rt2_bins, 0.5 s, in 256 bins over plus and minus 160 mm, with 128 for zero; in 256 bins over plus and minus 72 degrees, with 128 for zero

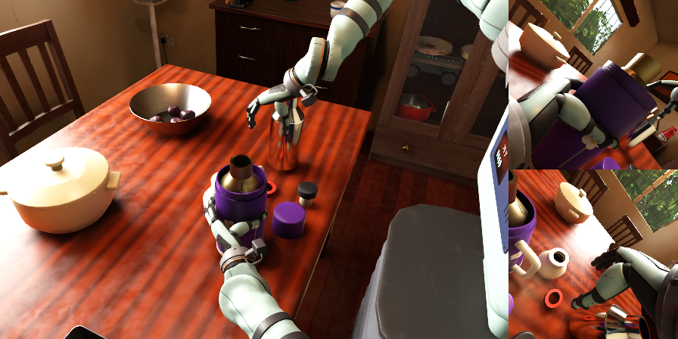R 461 -289 213, 0 -1 -100, 100 3 0, 69, tips 13 -1 105, 18 80 106, 4 80 105. L 447 -104 128, -4 -100 3, -100 4 0, 81, tips 13 13 102, 19 -97 98, 4 -98 100. Base. Camera 227 407 674, 28 -73 -63, -92 -38 4

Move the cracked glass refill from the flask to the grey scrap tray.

0 124 194 180 128 128 148 56 128 131 128 128 126 128 128 125 128 128 128 128 128 128 128 0 128 128 128 128 128 128 128 128 128 128 128 128
